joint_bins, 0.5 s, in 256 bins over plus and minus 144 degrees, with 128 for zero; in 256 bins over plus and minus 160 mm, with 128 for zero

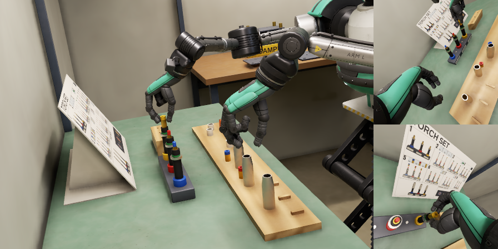R joints 91 17 -75 70 43 -96 79, 649 -88 139, -1 0 -100, 84 -55 -1, 17, tips 14 30 124, 24 61 124, 6 61 125, -10 42 56, -22 41 51. L joints 86 73 -66 106 90 -67 2, 522 287 180, 0 0 -100, -87 50 0, 23, tips 15 -27 124, 24 -66 126, 7 -65 126, -10 -40 66, -21 -39 59. Torso joints 251. Base. Camera 774 1106 519, -15 -93 -32, -97 20 -12

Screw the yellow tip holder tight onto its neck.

124 138 135 131 147 149 76 48 128 128 128 128 129 128 128 128 128 129 128 131 129 126 132 128 128 128 128 128 128 128 62 128 128 128 128 128 128 128 128 128 128 128 128 128 128 128 128 128 128 128
